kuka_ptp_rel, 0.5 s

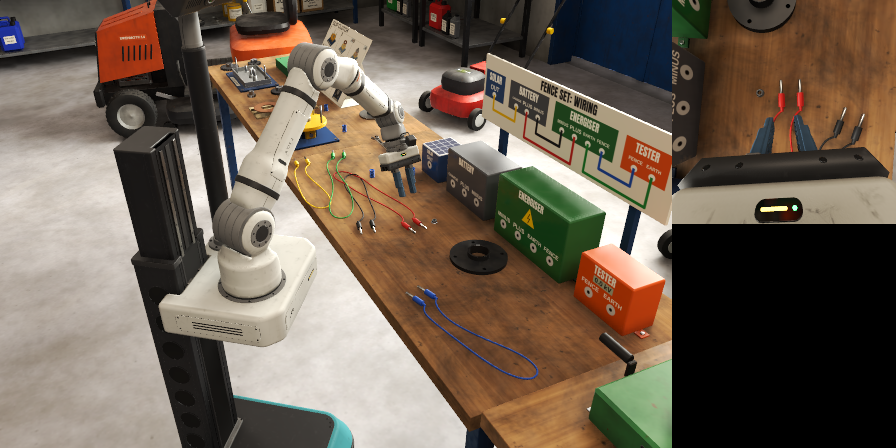R joints -65 36 95 -26 59 124, 364 453 941, 29 -28 -91, -69 -73 1, 28. Torso joints 495. Base. Camera 608 -1095 1801, -24 82 -53, 96 26 -5

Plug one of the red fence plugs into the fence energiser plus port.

PTP_REL {A1 0.26, A2 2.74, A3 -0.49, A4 -0.90, A5 -1.05, A6 2.37}
